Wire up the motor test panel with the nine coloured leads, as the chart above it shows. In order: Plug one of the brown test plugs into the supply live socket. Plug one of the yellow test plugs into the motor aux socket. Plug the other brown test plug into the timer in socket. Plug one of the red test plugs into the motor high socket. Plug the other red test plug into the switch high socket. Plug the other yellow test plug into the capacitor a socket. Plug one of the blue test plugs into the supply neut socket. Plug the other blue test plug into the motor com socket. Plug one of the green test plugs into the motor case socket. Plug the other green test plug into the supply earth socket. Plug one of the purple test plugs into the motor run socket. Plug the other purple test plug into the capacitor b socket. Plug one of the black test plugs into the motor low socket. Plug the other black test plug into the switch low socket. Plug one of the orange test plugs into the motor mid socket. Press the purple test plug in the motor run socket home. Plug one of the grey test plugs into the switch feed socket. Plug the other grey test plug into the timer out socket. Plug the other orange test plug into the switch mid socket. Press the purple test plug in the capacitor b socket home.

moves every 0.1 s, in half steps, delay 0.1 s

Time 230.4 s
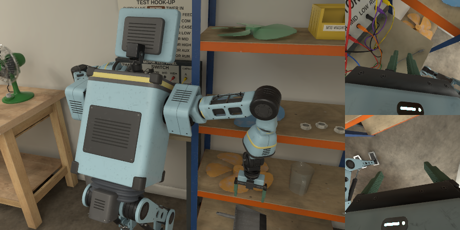C526 R581726493500600500593500464110e580597472 L478657624566575496494500400024e365620636

L560568429500576498500
L560566429500576498500
L558566429500574500500
L553560435500568500500
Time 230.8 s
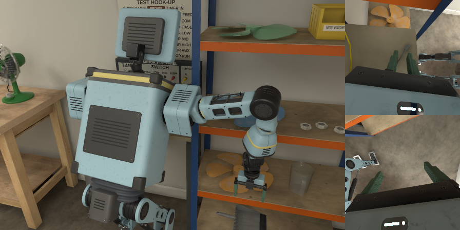C526 R581726493500600500593500464110e580597472 L491672609554574461441499419024e385632640

L539544451500552498500e583534499
L524528471500534498500
L512514485500516500500
L505506495500506500500
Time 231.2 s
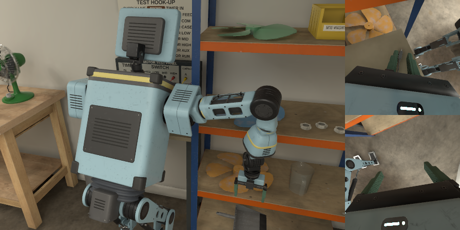C526 R582726493500600500593500464110e580597472 L497679602541574447421499438024e398637640

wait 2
L500500500
hold
L500504500
L502520498
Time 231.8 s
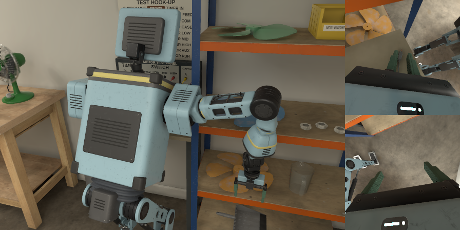C526 R582726493500600500593500464110e580597472 L497679602541574447421500439024e398638640

L505540495
L507556491
L507562491
L505550493502500500500e507520495
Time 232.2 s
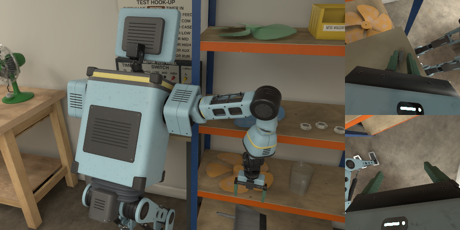C526 R582726493500600500593500464110e580597472 L498688600541574447421500439024e400644638

L503534496e504508499
L502518498
L500506500
L500502500500498500476
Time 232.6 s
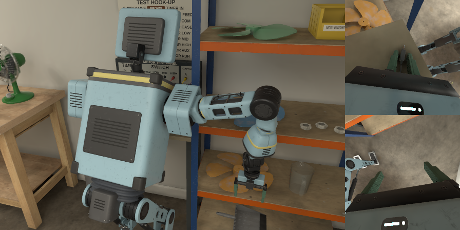C526 R581726493500600500593500464110e580597472 L499694600541574447421500439024e400645638

hold
hold
hold
hold
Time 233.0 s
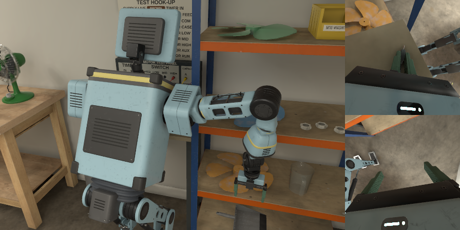C526 R582726493500600500593500464110e580597472 L499694600542574448421501438011e400645638

hold
L496486485505502507500
L492466471513502512500
L492434471518500515500
L488410484518496515500e521410511
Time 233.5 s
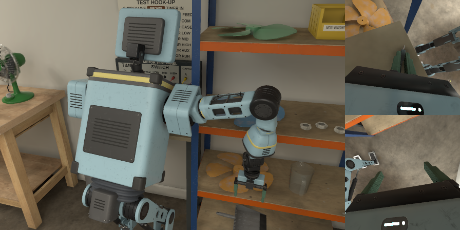C526 R582726493500600500593500464110e580597472 L498689596537580452421500439011e403637639

L474406513513480512500
L456418539507462507500
L439436560500448500500
L430450573497440496500
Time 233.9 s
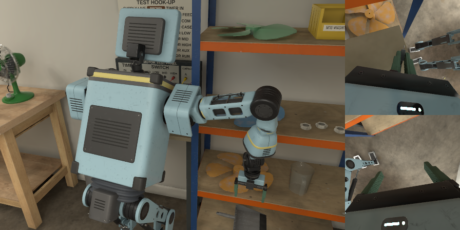C526 R582726493500600500593500464110e580597472 L491670600539586467435500424011e392622641

L425460577497436496500e373470485
L425462577497434496500e384468474
L427462577499434496500
L425460579499434494500
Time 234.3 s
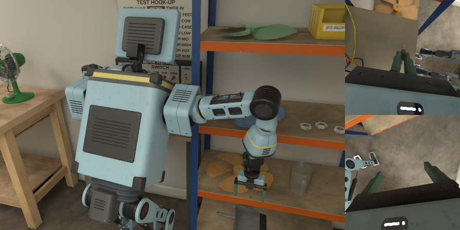C526 R581726493500600500593500464110e580597472 L475661617554583488478500402011e366616636

L425460579499436494500
L425462579501436494500
L427462577503434496500e435486461
L427460577503434496500e445484462
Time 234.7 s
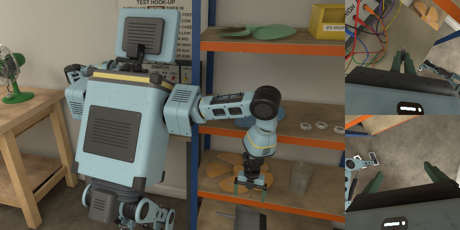C526 R581726493500600500593500464110e580597472 L456652636557580519533500405011e348614627

L425462579503434494500e456490466
L423462578503434494500e464490469
L425460579504434497500
L427462579504434497500
